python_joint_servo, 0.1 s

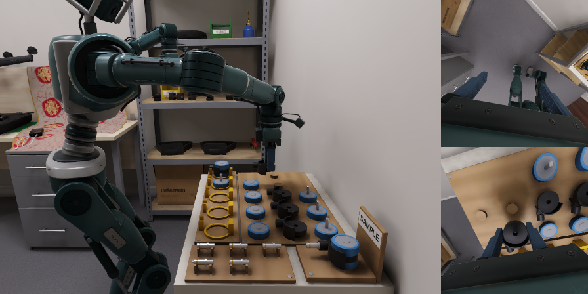R joints 89 59 -103 91 -91 75 -123, 485 -344 78, 1 1 -100, -42 -91 -1, 48. L joints 116 59 -89 126 114 -100 69, 331 217 301, 0 0 -100, 0 -100 0, 110. Torso joints 402. Base. Camera 11 -1088 387, 37 89 -28, 92 -39 -2
right.servo_j([1.549, 1.024, -1.805, 1.587, -1.586, 1.309, -2.145])
right.gripper.move(0.048)
left.servo_j([2.022, 1.031, -1.559, 2.195, 1.998, -1.753, 1.205])
left.gripper.move(0.110)
torso.move(0.402)
base.move(0.000, 0.000, 0.000)

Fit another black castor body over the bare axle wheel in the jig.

right.servo_j([1.593, 1.109, -1.857, 1.816, -1.622, 1.304, -1.999])
right.gripper.move(0.038)
left.servo_j([2.024, 1.031, -1.558, 2.193, 2.000, -1.755, 1.204])
torso.move(0.401)
